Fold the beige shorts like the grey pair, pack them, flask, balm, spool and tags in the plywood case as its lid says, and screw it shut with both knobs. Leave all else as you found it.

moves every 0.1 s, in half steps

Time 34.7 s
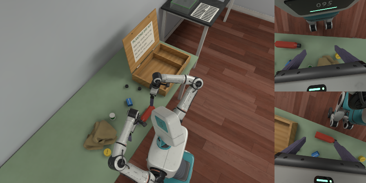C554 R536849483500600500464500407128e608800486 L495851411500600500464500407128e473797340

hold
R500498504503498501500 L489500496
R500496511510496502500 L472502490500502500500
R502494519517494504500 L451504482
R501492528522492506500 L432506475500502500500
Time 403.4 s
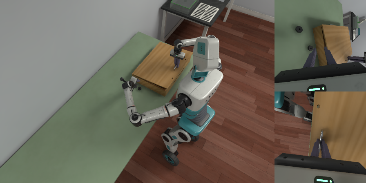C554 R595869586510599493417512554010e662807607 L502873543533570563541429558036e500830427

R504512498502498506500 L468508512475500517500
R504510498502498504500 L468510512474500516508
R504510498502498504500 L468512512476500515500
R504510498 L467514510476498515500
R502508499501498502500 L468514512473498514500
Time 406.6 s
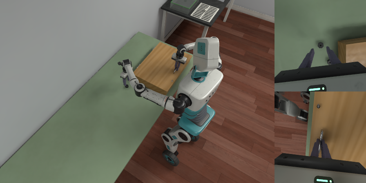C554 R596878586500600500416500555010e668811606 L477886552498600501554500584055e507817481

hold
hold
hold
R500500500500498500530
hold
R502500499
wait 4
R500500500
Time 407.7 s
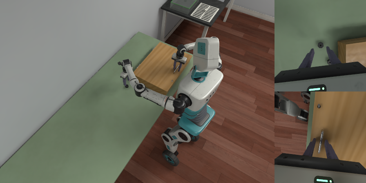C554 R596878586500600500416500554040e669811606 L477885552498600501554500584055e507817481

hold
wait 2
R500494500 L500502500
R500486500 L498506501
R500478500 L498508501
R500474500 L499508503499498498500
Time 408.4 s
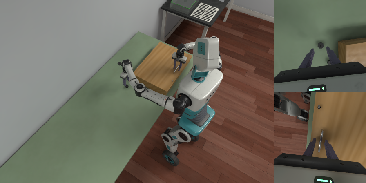C554 R596876586500600500416500554040e668810606 L477887552498600501554500584055e507817481

R499472503 L497510503
R499472503 L497512503
R501476502 L498512501
R501478502502502499500 L498512501500498500500
R501484502502510499500 L496512502
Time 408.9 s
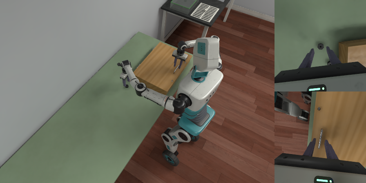C554 R596868586500600500416500554040e668808606 L476890552499600501553500585055e509819484

R501490502500518500503 L497512503
R502492506500526500500 L499510503499500498500
R504494509500532500504 L501510502
R507494512500534500500 L500512500499498498500
R508494514500534500500 L497512499
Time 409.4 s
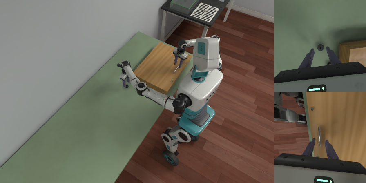C554 R597866588500600500430500572044e669807606 L476892553500600500553500585055e511820486

R510494518500534500500 L500510500
R511494519500534500503 L501510502
R512496523500534500500 L500512500
R514496527500534500500 L500512500
R516496528500534500500 L498512501
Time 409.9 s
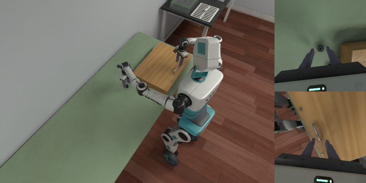C554 R600865594500600500461500592047e674807605 L476896553500600500552500585055e511821487

R517496530500534500503 L500510500
R518496532500534500500e521490493 L500510500
R519498535500534500500e521494493 L499512498
R520498537500534500500 L500512500
R523498538500534500503 L498510501
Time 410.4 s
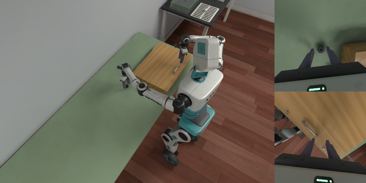C554 R606864603500600499493501600050e680807603 L476899553500600500552500585055e512823487

R522498541502534499500 L501510502
R523498543502534499500 L500510500
R524500542500532500500 L500510500
R523500538500528500500 L500510500
R518500532500522500500 L500508500
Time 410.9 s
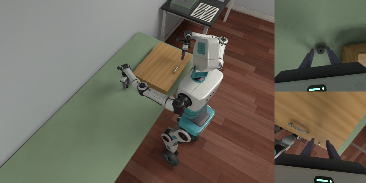C554 R612864615500600499524501597053e685808601 L476902553500600500552500585055e513824488

R512500523500516500503 L500506500
R507500512502508499500
hold
hold
R500500500500500500500
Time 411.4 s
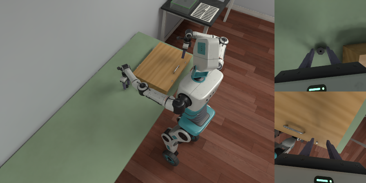C554 R614864618500600500532500595056e686808601 L476903553500600500552500585055e513824489

hold
hold
L500500500498500501460
L500500500498500501460
L500500500500500500460
L500500500500500500460
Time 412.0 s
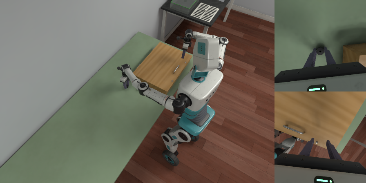C554 R614864618500600500532500595056e686808601 L475903553500600500552500585034e514824489

L500500500500500500466
hold
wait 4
L500492500
L502482499
L502472499
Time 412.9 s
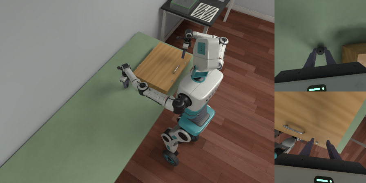C554 R614864618500600500532500595056e686808601 L476901553500600500552500585034e513823488

L502464499
L504458498
L506456498
L506456498502500499500
L508454499
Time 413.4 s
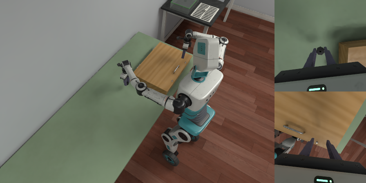C554 R614864618500600500532500595056e686808601 L477889552500600500552500585034e509818484

L514452498
L526448500
L539448501
L548446501
L557448502
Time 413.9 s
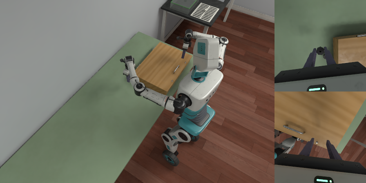C554 R614864618500600500532500595056e686808601 L484877552500600501552500585034e506812480

L564454503499502498500
L566462502
L568470501
L571476502
L577482502
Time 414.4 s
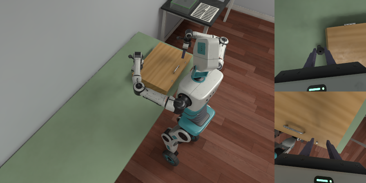C554 R614864618500600500532500595056e686808601 L504865553500600501553500585034e505809478

L583486501
L590486501
L594486501499502498500
L597486502
L598488501
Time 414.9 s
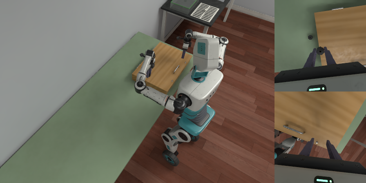C554 R614864618500600500532500595056e686808601 L529861553500600501553499585034e507808482

L600490500
L598492499500502500500e526476535
L594492501e527470532
L590494501
L584498499
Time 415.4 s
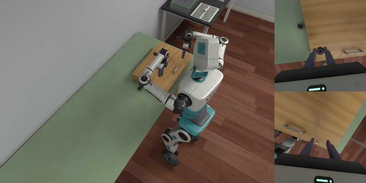C554 R614863618500600500532500595056e686808601 L553859554499600501554500584034e515803492

L575498498
L567498499
L561500500
L556502500
L549504498
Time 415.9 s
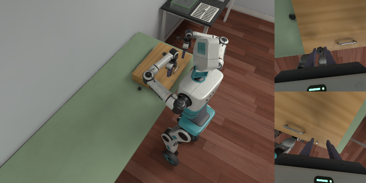C554 R614864618500600500532500595056e686808601 L574859553500600501554500584034e523802500

L542504497
L532504497
L522504499
L511502500
hold
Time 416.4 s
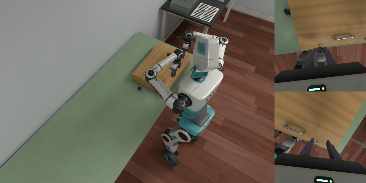C554 R614864618500600500532500595056e686808601 L582860553500600501554500584034e527802503

L500500500
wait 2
L500506500
L500516500
L500524500
L498528501
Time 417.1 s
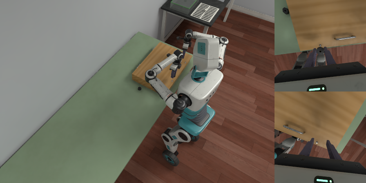C554 R614864618500600500532500595056e686808601 L582863553500600500554500584034e527804503

L498532501
L500534500498502501500
L500534500
L501532502500500500500
L500526500
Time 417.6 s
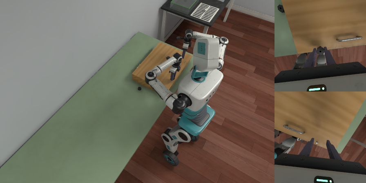C554 R614864618500600500532500595056e686808601 L582872553500600500555500584034e527808503

L498516501
L500508500
hold
L500500500
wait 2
L500502500
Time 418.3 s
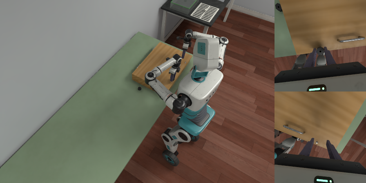C554 R614864618500600500532500595056e686808601 L582874553500600500555500584034e526809503

hold
L500504500
hold
L500502500
L500504500
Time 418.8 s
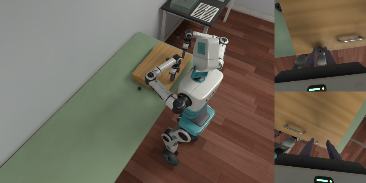C554 R614864618500600500532500595056e686808601 L582875553500600500555500584034e526810503

hold
L500502500
L500502500
L500504500
L500504500
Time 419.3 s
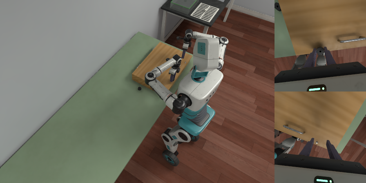C554 R614864618500600500532500595056e686808601 L582876553500600500555500584034e526810503

hold
L500502500
L500504500
L500504500
L500502500
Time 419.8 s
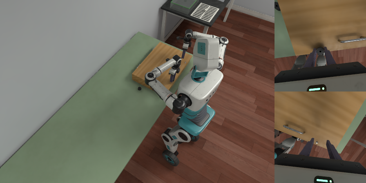C554 R614864618500600500532500595056e686808601 L582877553500600500555500584034e526811503

L500502500
L500504500
L500504500
L500504500
hold
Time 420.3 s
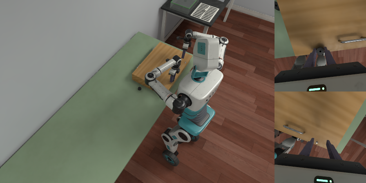C554 R614864618500600500532500595056e686808601 L582878553500600500555500584034e526811503

L500502500
L500504500
L500506500
hold
L500500500
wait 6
L500502500
hold
L500504500
L500504500500506500500
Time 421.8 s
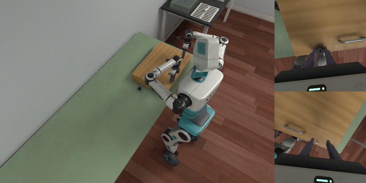C554 R614863618500600500532500595056e686808601 L582878553500600500555500583034e526811503

L500504500500522500500
L500504500500542500500
L500504500500562500500
L502502499500572500500
L502502499500576500500
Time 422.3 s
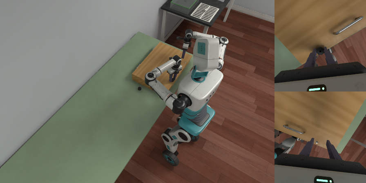C554 R614864618500600500532500595056e686808601 L582878553500600500585500552034e526811503

L502502499500578500500
L501504497500578500500
L501502497500576500500
L501502497500576500500
L501504497500578500500
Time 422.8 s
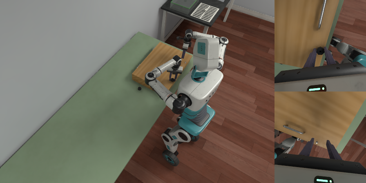C554 R614864618500600500532500595056e686808601 L583878553500600500598500482034e526811503

L501504497500578500500
L500502496500576500500
L500502496500576500500
L500504496498576501500
L500504496498576501500
